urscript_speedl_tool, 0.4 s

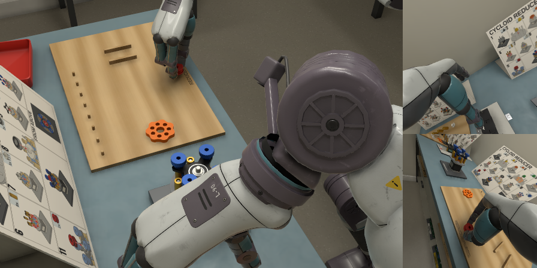R -51 701 889, -1 100 -2, -42 -2 -91, 9, tips 22 35 153, 24 73 155, 9 56 79. L -11 491 268, 0 100 0, 93 0 37, 119, tips 22 14 152, 30 -130 154, 6 -130 154. Camera 1538, 1 72 70, 100 -1 0

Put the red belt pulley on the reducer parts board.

speedl(in_tool([-0.001, -0.001, 0.027, 0.00, 0.00, 0.00]), a=5) # right
rq_move(255) # right
set_thumb([-0.003, -0.040, 0.012]) # right
set_index([-0.008, 0.040, 0.016]) # right
set_middle([0.000, 0.000, 0.000]) # right
speedl(in_tool([0.000, 0.000, 0.000, 0.00, 0.00, 0.00]), a=5) # left
rq_move(0) # left
set_thumb([0.000, 0.000, 0.000]) # left
set_index([0.000, 0.000, 0.000]) # left
set_middle([0.000, 0.000, 0.000]) # left
